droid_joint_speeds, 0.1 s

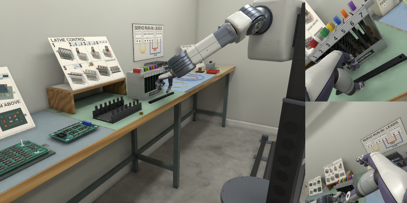R joints 124 89 -131 123 -164 -21 -43, 469 -204 1233, 2 97 -23, 95 5 32, 96, tips 15 -12 123, 21 106 124, 4 106 125, -13 107 122, -28 104 102. L joints 35 53 -60 109 7 -70 81, 558 284 876, 19 6 -98, -93 -32 -20, 38, tips 15 -20 124, 23 -73 125, 7 -74 125, -10 -40 67, -22 -39 60. Torso joints 766. Base. Camera -468 1159 1216, 76 -58 -29, -61 -79 -1

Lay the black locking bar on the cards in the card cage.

[0.00, 0.00, 0.00, 0.00, 0.00, 0.00, 0.00, 0.00, 0.000, 0.000, 0.000, 0.000, 0.000, 0.000, 0.000, 0.000, 0.000, 0.000, 0.000, 0.000, 0.000, 0.000, 0.000, 0.08, -0.04, 0.01, -0.12, 0.27, 0.00, -0.19, 0.73, 0.000, -0.010, 0.000, 0.000, 0.000, 0.000, 0.000, 0.000, 0.000, 0.000, 0.000, 0.000, 0.000, 0.000, 0.000, 0.000, 0.000, 0.000, 0.00]
